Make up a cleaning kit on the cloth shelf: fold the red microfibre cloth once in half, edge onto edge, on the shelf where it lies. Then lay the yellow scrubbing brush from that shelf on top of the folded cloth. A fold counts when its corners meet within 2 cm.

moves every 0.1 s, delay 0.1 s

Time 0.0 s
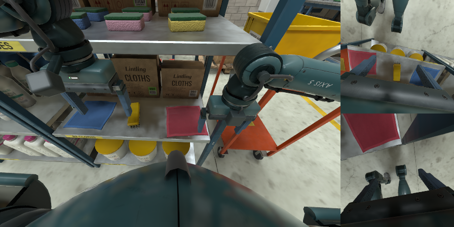C548 R539579301500600500600500495110e612536288 L458556301500600501400500504110e386515285

hold
R500503500 L500503500
R500509500e500509500 L500509500e500509500
R500517500e500517500 L500517500e500517500
R500524500e500523500 L500524500e500522500
R500525500e500523500 L500525500e500523500
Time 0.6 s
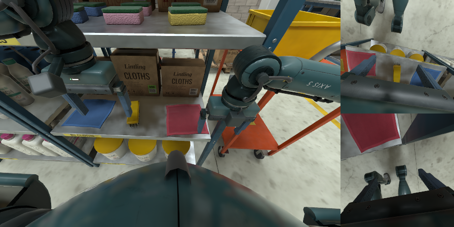C548 R539580301500600500600500495110e612536288 L458557301500600501400500504110e386514285

R500523500e500522500 L500523500e500523500
R500522500e500522500 L500522500e500523500
R500521500e500522500 L500521500e500522500
R500518500e500520500 L500518500e500520500
R500510500e500513500 L500510500e501513500
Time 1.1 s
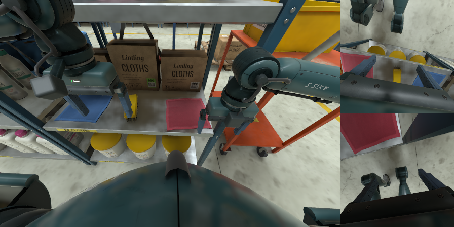C548 R539580301500600500600500495110e612536288 L458557301500600501400500504110e385514285

hold
hold
L500500500
hold
hold
R504500499 L502515502500491499500
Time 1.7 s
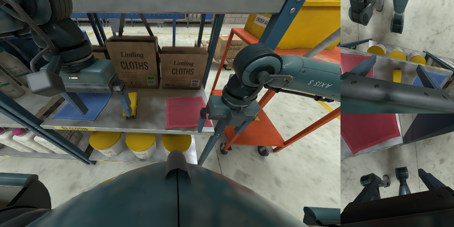C548 R539579301500600500600500495110e612536288 L458556301500600501400500504110e386515285

R510499498 L505538506500477497500
R513499497 L508551509499467497500
R513499496 L512552509499464496500e503516509
R513499496 L515546509499464496500e507512511
R514499497 L516540510499464497500
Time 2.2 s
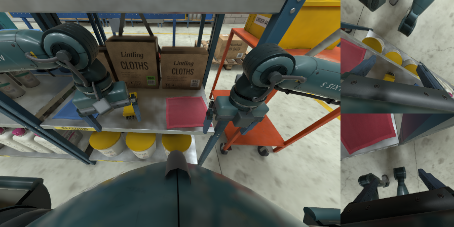C548 R544579300500600500600500495110e616537283 L461575304504600501407504462110e386521288

R513499497 L517533511499464497500
R512499496 L519527510500463497500
R512499497 L519520510500463496500
R512499497 L519513511499464496500
R511499497 L520507511499464496500e516501513
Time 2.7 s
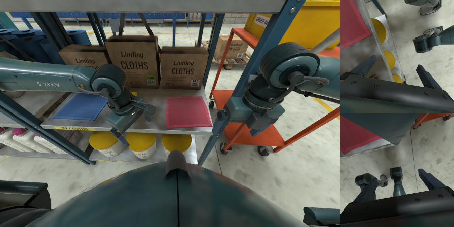C548 R551578298500600500600500495110e621537276 L471592310510599504453508412110e392527296

R511499497 L522503511499463496500e517498513
R511499497 L523500511500464495500e517498512
R511499498 L525499511500464494500e517500512
R511499498 L528499510501463492500e519500512
R510500497 L529500509502464492500
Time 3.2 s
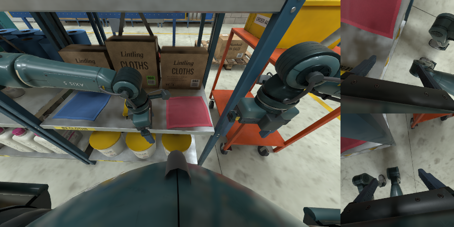C548 R557577297500600500600500495110e626537270 L483593316514598511519508402110e402527303

R509500497 L532499509503464492500
R509499498 L533499509504465492500
R509499498 L533499509506465492500
R509499498 L534499508507464492500
R509499498 L535498508508464493500
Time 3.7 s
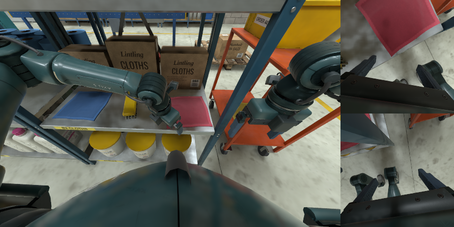C548 R562577296500600500600500495110e628537264 L500593321517595528576506436110e418528311

R509499498 L536498507509465494500
R509500498 L536499506510465495500e561501506
R509500498 L536499506511465496500e563501501
R506500498 L526499504508474497500
L512499501
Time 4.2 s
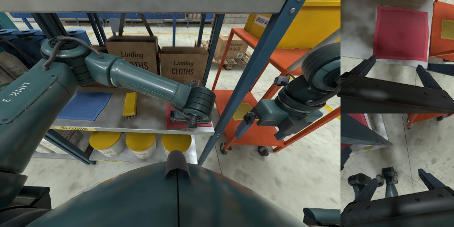C548 R567577294500600500600500495110e631537258 L520592325500586550600502497110e449530315

L502499500501498499500
hold
hold
L499506511504500501500
L499515528510499501500
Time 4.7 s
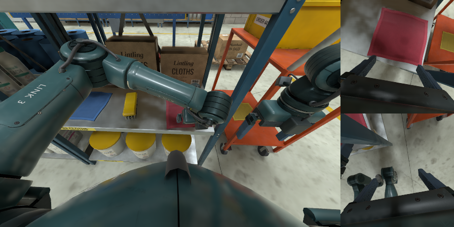C548 R568577294500600500600500495110e631537257 L523592325496585553600500507110e454530314

L499521538513499501500
L498521537513499501500
L499520532511499501500
L500519526509500500500
L499515518506500500500
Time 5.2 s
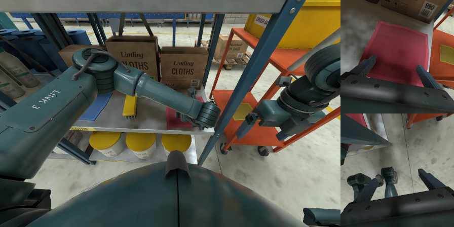C548 R568577294500600500600500495110e631537257 L522602342493572569600500510110e457535314

L499508508503500500500
L500504502
L500503501
hold
L500501500
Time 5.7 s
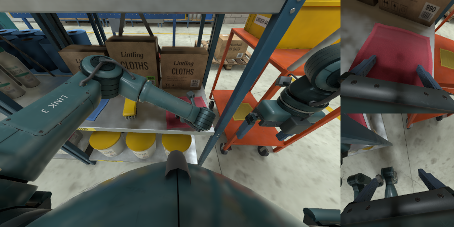C548 R568577294500600500600500495110e631537257 L522607347493568573600500510110e458539314

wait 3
L500501500
L500502500
L500503500
L500504500
L498504494500501500500
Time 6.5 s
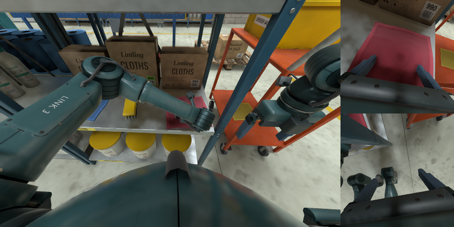C548 R568577294500600500600500495110e631537257 L522608347493568573600500510110e458539314

L495504485500502500500
L492504477500503500500
L490503471499504501500
L489503468499504501500
L489504467499504500500
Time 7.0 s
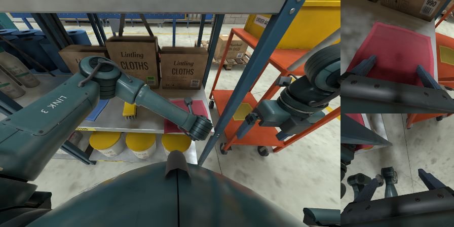C548 R568577294500600500600500495110e631537257 L519608339496567574600500505110e456539315

L491504475499503500500
L495503488
hold
hold
hold
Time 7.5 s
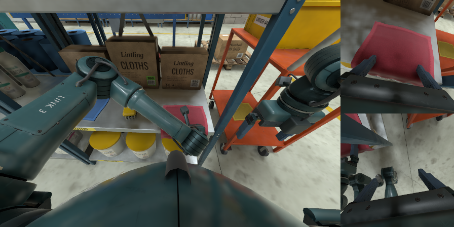C548 R568577294500600500600500495110e631537257 L516608329500567574600500501110e454539315

hold
hold
hold
hold
hold
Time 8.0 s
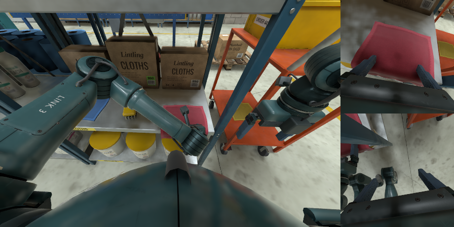C548 R568577294500600500600500495110e631537257 L516608329499567574600500501110e454539315

hold
hold
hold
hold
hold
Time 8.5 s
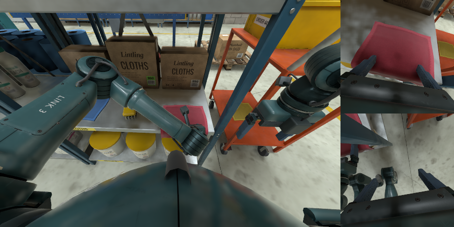C548 R568577294500600500600500495110e631537257 L516608329499567574600500501110e454539315

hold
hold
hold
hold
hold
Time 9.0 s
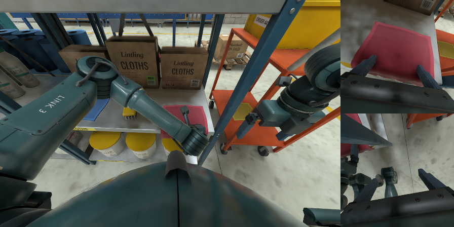C548 R568577294500600500600500495110e631537257 L516608329499567574600500501110e454539315

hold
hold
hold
L499502499
L499495499
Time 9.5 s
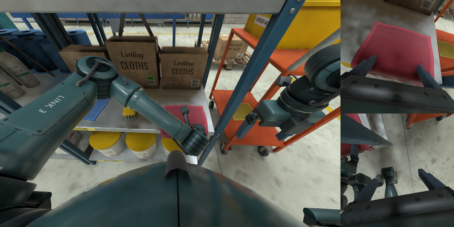C548 R568577294500600500600500495110e631537257 L516608329499567574600500501110e454539315

L499488496501501500500
L499490482504502500500
L498499467505503501500e517502497
L498511464504504501500
L498520469503503500500
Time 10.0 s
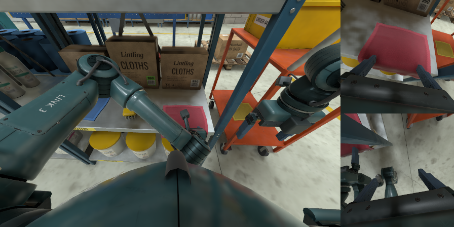C548 R568577294500600500600500495110e631537257 L516605321501564577600500498110e457538314

R500500500 L499534481499501500500
L500544493496500500500
L500543508
L501536518e499514498
L501527525e496507500
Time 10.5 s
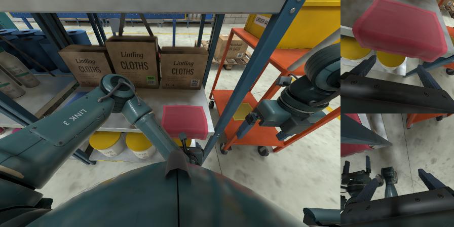C548 R568577294500600500600500495110e631537257 L515624314503565576600500496110e463551312

L502519526501501500500e497505500
L501509520504501500500e499503500
L501500512506500499500e503501499
L500492503506500499500
L500488497506500500500
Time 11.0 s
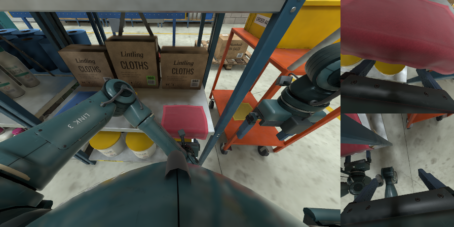C548 R568576294500600500600500495110e631537257 L516632325504561579600500495110e462553312

L500487493505500500500
L499488491504500500500
L499488490503500500500
L500487491503500500500
L500485493505500500500
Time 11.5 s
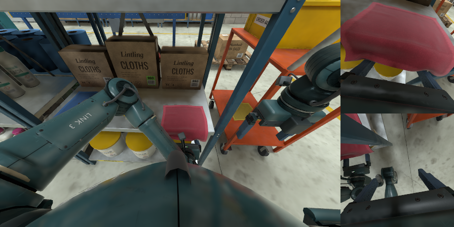C548 R568576294500600500600500495110e631537257 L516625321504554584600500495110e465552311

L500483496506500500500
L500481499508500499500
L500479499509500499500
L500477501510500500500
L501475503510500500500
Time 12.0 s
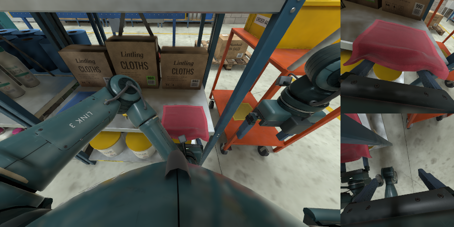C548 R568576294500600500600500495110e631537257 L516615319505543590600500495110e467549311

L500474508510500499500e506486499
L501474512511500499500
L501475518510500500500
L501476524508500500500
L501479527507500500500
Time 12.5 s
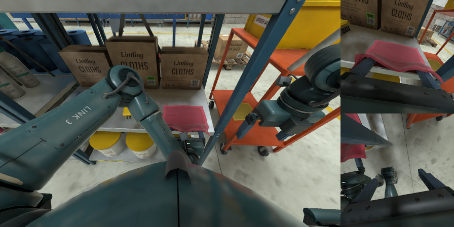C548 R568577294500600500600500495110e631537257 L516602324505525597600500495110e470542311

L502481525506500499500
L501488515
L500496505501500500500
hold
hold
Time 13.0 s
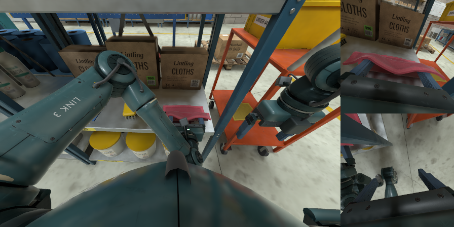C548 R568577294500600500600500495110e631537257 L516594334505517598600500495110e467536312

L500500500
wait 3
L501502511495500500500
L502504522488500500500
L501509525485501501500
L501514521483501501500
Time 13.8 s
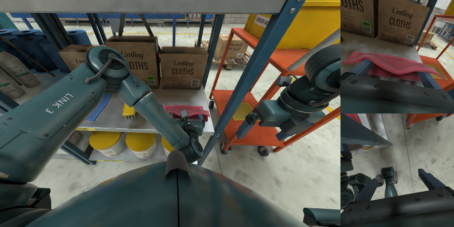C548 R568577294500600500600500495110e631537257 L517595340505528596600500495110e463534313

L501517517482501501500e482493503
L501517512482501501500
L501513509482501501500
L500508506482500501500
L501504504482500501500
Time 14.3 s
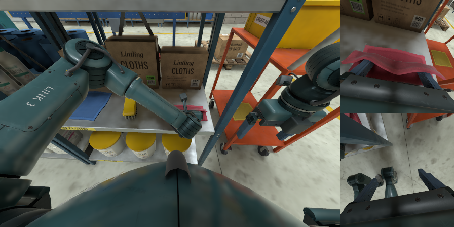C548 R568576294500600500600500495110e631537257 L517603348506558581600500493110e453531314

L501502502481500501500
L500502502481500501500
L500502502482500501500
L500502501482500501500e496497500
L500502501482500502500
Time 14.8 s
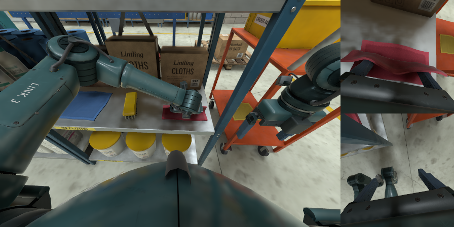C548 R568576294500600500600500495110e631537257 L518604349504582557600500493110e447529315

L500501503482500502500
L500500503483500501500
L500490504487500500500
L501481505492500500500
L501485504
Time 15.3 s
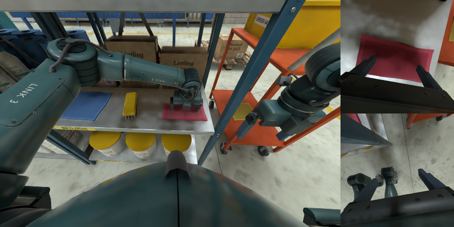C548 R568576294500600500600500495110e631537257 L518602351503595531600500493110e447530315

hold
L500500500
L500500500500500500500
hold
L497500501499500500496
L480498505494497499500
L463495508488494498493
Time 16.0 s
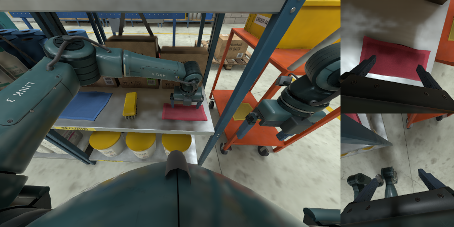C548 R568576294500600500600500495110e631537257 L517599351502596529600500493110e446529315

L454494509486494498500
L453494508487494498497
L453494507489494498500
L454494507491495499500
L454494507493496500500
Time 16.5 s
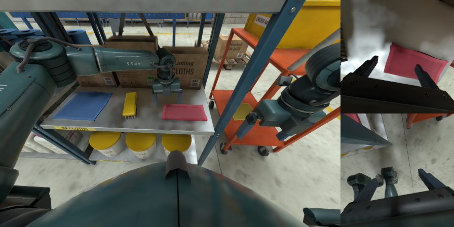C548 R568576294500600500600500495110e631537257 L494596356504600507600495505100e428530314

L454494506495497500500
L454493505496497500500
L454493505497497501500
L454494505497497502500e478493490
L454495505497497503500e480495490
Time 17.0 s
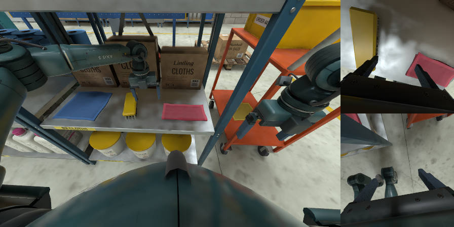C548 R568576294500600500600500495110e631537257 L469593359505600498599496511100e412530309

L454495504498498504500e481497490
L456495504499499504500
L473496502
hold
L499500500
